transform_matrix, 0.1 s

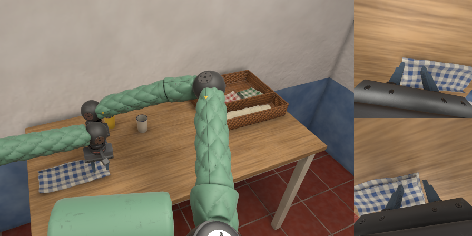R 795 -137 64, -6 2 -100, -14 -99 -1, 50. L 675 -110 68, 7 2 -100, 18 98 3, 42. Base. Camera -188 37 1019, 67 -40 -63, -48 -87 4
right matrix: 0.989 -0.137 -0.061 0.795 -0.136 -0.991 0.020 -0.137 -0.063 -0.011 -0.998 0.064; gripper: 0.050
left matrix: -0.980 0.182 0.074 0.675 0.184 0.983 0.018 -0.110 -0.069 0.031 -0.997 0.068; gripper: 0.042
base: 0.000 0.000 0.000

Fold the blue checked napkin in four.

right matrix: 0.988 -0.144 -0.055 0.795 -0.143 -0.989 0.025 -0.137 -0.058 -0.017 -0.998 0.058
left matrix: -0.986 0.148 0.072 0.674 0.150 0.988 0.022 -0.119 -0.068 0.033 -0.997 0.057
